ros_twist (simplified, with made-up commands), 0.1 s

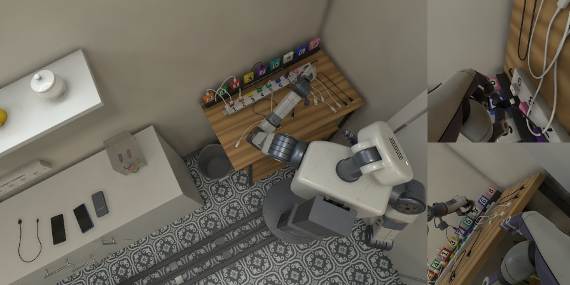R 346 -30 841, -3 100 2, 100 3 1, 96, tips 15 -12 123, 21 106 124, 4 106 125, -13 107 122, -28 104 102. L 609 290 920, 49 57 -65, -76 65 -1, 1, tips 18 -35 106, 19 -58 108, 6 -45 63, -10 -43 56, -22 -41 51. Base. Camera -270 212 2256, 23 25 -94, 42 -90 -13

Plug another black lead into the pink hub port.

right_twist: {linear: {x: 0.000, y: 0.000, z: 0.000}, angular: {x: 0.00, y: 0.00, z: 0.00}}
right_gripper: {position: 0.096}
right_thumb: {thumb_x: 0.000, thumb_y: 0.000, thumb_z: 0.000}
right_index: {index_x: 0.000, index_y: 0.000, index_z: 0.000}
right_middle: {middle_x: 0.000, middle_y: 0.000, middle_z: 0.000}
right_ring: {ring_x: 0.000, ring_y: 0.000, ring_z: 0.000}
right_little: {little_x: 0.000, little_y: 0.000, little_z: 0.000}
left_twist: {linear: {x: 0.112, y: 0.107, z: -0.066}, angular: {x: 0.41, y: -0.41, z: 0.11}}
left_gripper: {position: 0.000}
left_thumb: {thumb_x: 0.000, thumb_y: 0.000, thumb_z: 0.000}
left_index: {index_x: 0.000, index_y: 0.000, index_z: 0.000}
left_middle: {middle_x: 0.000, middle_y: 0.000, middle_z: 0.000}
left_ring: {ring_x: 0.000, ring_y: 0.000, ring_z: 0.000}
left_little: {little_x: 0.000, little_y: 0.000, little_z: 0.000}
cmd_vel: {linear: {x: 0.000, y: 0.000}, angular: {z: 0.00}}
